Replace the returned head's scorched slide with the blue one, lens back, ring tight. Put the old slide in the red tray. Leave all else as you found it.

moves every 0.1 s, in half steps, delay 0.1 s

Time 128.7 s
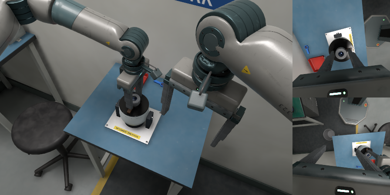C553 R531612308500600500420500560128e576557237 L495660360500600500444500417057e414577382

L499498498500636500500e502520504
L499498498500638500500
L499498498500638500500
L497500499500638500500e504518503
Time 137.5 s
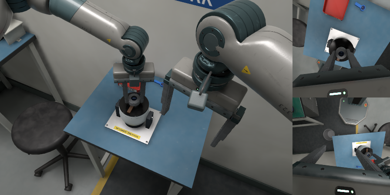C553 R531612308500600500420500560128e576557237 L495659360500600500598500519045e416565377

L498498496500442500500
hold
hold
hold
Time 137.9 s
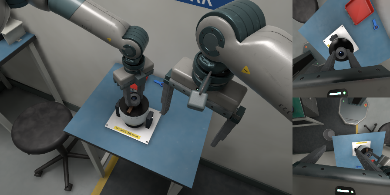C553 R531612308500600500420500560128e576557237 L495659360500600500579500562045e417561376

L498498496500548500512
L498498496500594500500
L499498498500630500500
L498498501500638500500
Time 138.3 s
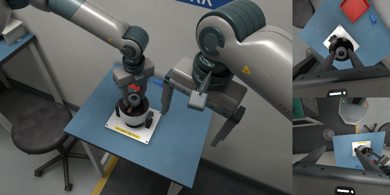C553 R531612308500600500420500560128e576557237 L495659360499600500591501542057e417563376

L498498501499640498500e495530512
L497500499499640498500
L497498499500640500500
L496498497500640500500
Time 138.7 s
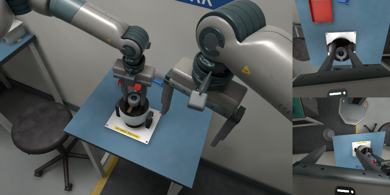C553 R531612308500600500420500560128e576557237 L495659360500600500592500461057e415568379

L499498498500640500500
L499498498499640498500e498526508
L497500499500640500500
L497498499500640500500
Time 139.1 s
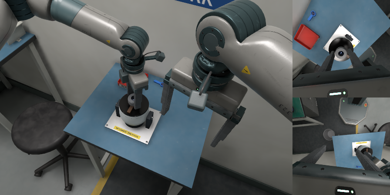C553 R531612308500600500420500560128e576557237 L495659360500600500531500405057e415573380

L497500499500640500500
L500498500500640500500e498522505
L499498498500640500500
L499498498500640500500
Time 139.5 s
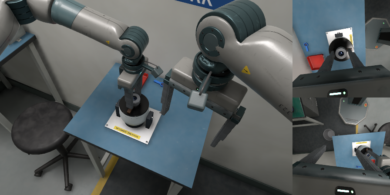C553 R531612308500600500420500560128e576557237 L495659360500600500449500414057e414577381

L497498499500640500500e500520504
L499498498500640500500
L497500499500642500500
L498500496500642500500
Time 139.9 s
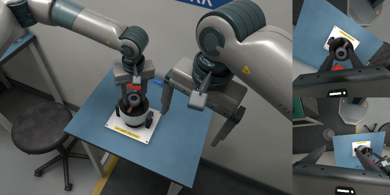C553 R531612308500600500420500560128e576557237 L495659360500600500402500481057e414580382

L499498498500640500500e499514503
L497498499500640500500
L497498499500640500500
L497498499500624500460
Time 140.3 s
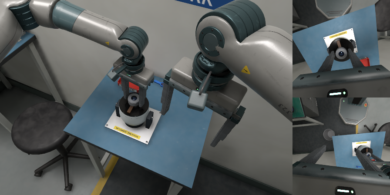C553 R531612308500600500420500560128e576557237 L495659360500600500421500561057e413583383

L499498498500546500460
L499498498500456500490e504494498
L499498498500390500490
L499498498500366500490
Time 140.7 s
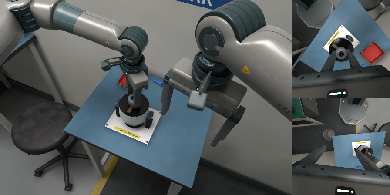C553 R531612308500600500420500560128e576557237 L495659360500600500449500586045e413584383

L499498498500360500500
L499498498500360500500e504482495
L497498499500360500500
L497498499500360500500
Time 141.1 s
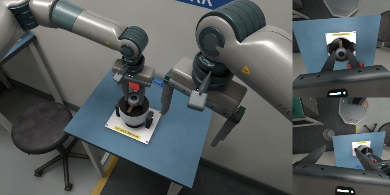C553 R531612308500600500420500560128e576557237 L495659360500600500402500521045e413582383

L497498499500360500500
L497498499500360500500e504482495
L497498499500360500500
L497498499500358500500
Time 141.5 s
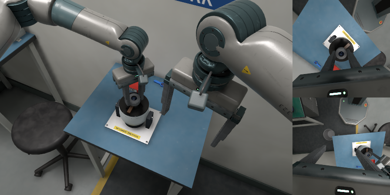C553 R531612308500600500420500560128e576557237 L495659360500600500419500441045e414578382

L497498499500358500500
L497498499500360500500e508482493
L496498497500360500500
L496496497500360500500
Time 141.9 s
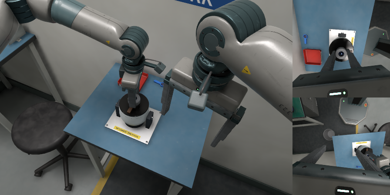C553 R531612308500600500420500560128e576557237 L495659360500600500491500400045e414575381

L496496497500360500500e507478492
L496496497500360500500
L496496497500360500500
L496494497500360500500e508472489
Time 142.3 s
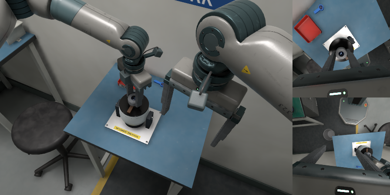C553 R531613308500600500420500560128e576557237 L495659360500600500569500428045e415570380

L496494497500360500500
L498494496500360500500
L498494496500358500500
L498496496500366500500
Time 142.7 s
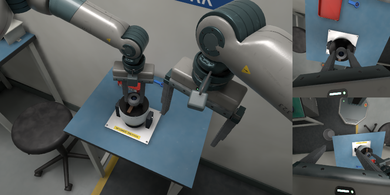C553 R531612308500600500420500560128e576557237 L495659360500600500600500504045e416565378

L498496496500406500500e508478489
hold
hold
hold
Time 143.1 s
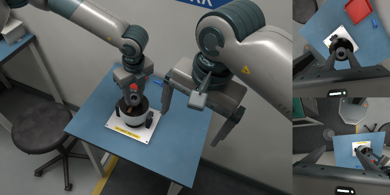C553 R531612308500600500420500560128e576557237 L495659360500600500579500561045e417561376

hold
R490506510 L499480498
R479514525 L496460497
R465524544 L487436505500506500500
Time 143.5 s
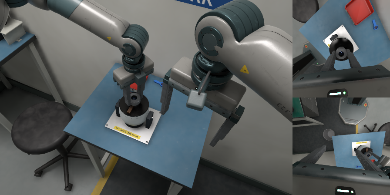C553 R530613309500600500420500560128e576557237 L495657360500600500579500562045e417561375

R454532562500500500460e474504573 L468430513500512500500
R441542580500500500460e464506593 L433452528500520500500
R433550594500500500460e456512606 L397486541500526500500
R427554604502500499460e449522615 L375522550500528500500
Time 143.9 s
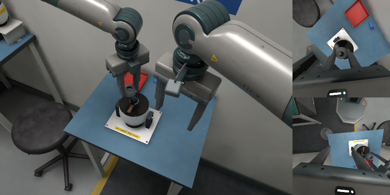C553 R523619320500600499420500560080e572557249 L488647363500600500583500555045e410556375

R423558609502500499469e441528617 L369544552500530500500
R422560607e434532616 L377566549498530501500
R425562605e431536611 L387582544500530500500
R429566603e429542603 L404602537501528502500
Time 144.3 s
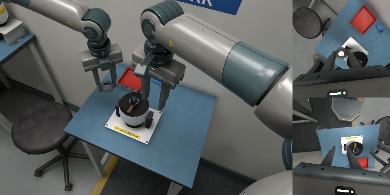C553 R509630339500600499420501560048e562561269 L466656372500600500592500539045e388561381

R433572598 L422616529501528502500
R441576585 L444626519501528502500
R453578569 L464626513500528500500
R469574544 L481614503502524499500e498584517
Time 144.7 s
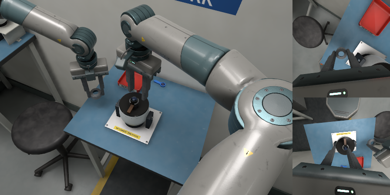C553 R498643356500600499420501560048e549569286 L453677378500600499597501523045e376574384

R483564523 L491596500502520499500e503578514
R492540507 L498570496502512499500e508556510
L499548498
L501524497
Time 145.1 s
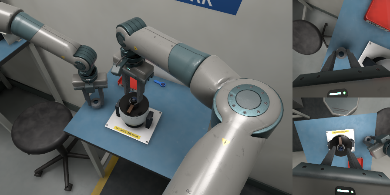C553 R495653361500600500420500560048e545576292 L451693378500600500599500512045e376587387

hold
hold
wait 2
R503498496
R504498495
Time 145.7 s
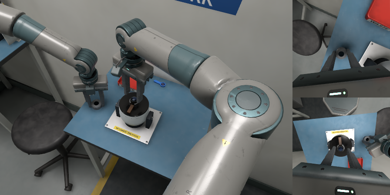C553 R495653361500600500420500560048e545576292 L451695378500600500599500512045e376588387

hold
hold
hold
R501508497
R501518497
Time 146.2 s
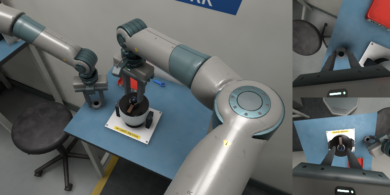C553 R495653360500600500420500560048e545576292 L451695378500600500599500512045e376588387

R501526497
R501524497
R501518497
R501510497500500500473 L500500496500500500521
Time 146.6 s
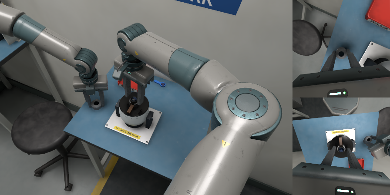C553 R495657360500600500420500560048e546579293 L451695378500600500599500512045e376588387

hold
hold
hold
R501496497 L501494497
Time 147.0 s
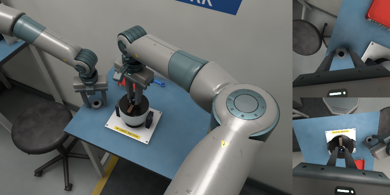C553 R495659360500600500420500560027e546580293 L451695378500600500599500512066e377589387

R501480497500500500493 L501480497
R503460496 L501458497500502500500
R516436487 L503430496500508500500
R537426475 L506406494500516500500
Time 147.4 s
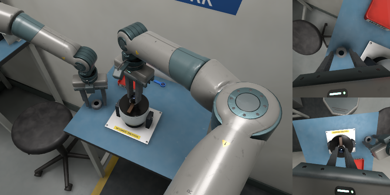C553 R496655360500600500420500560027e546578292 L451692378500600500599500511066e376587387

R571438454e552466444 L514386488500522500500e494438489
R603460434e576478422 L526372481500524500468
R626482422e589494408 L546366468500526500500
R635496417e589504401 L565374455501526502500
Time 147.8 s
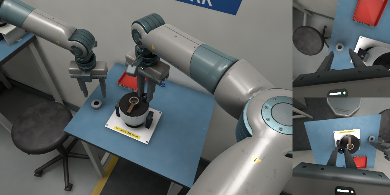C553 R508645353500600500420500560027e554572284 L454672376500600500600500498048e374577385

R635504417 L585392442501528502500
R630508417 L598412433500526500500
R623508421500500500500 L609434424500526500500
R614508429 L613452420500526500500
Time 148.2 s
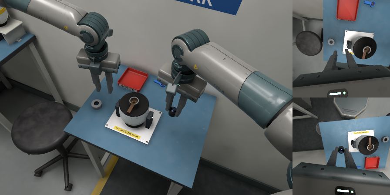C553 R532646339500600500420500560027e569573265 L469654367500600500598500482034e386566382

R594506439e541512425 L610476422500528500500
R573504453 L599500430500526500500
R542500472 L569528451499522498500e586516487
L537544473499518498500
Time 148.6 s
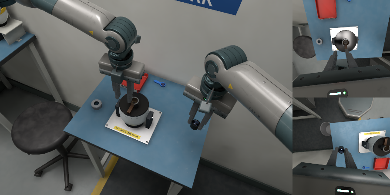C553 R548647329499600501420499560027e578575250 L488650354499600501594501467034e407562379

L513538491
L501520497
hold
R498498496
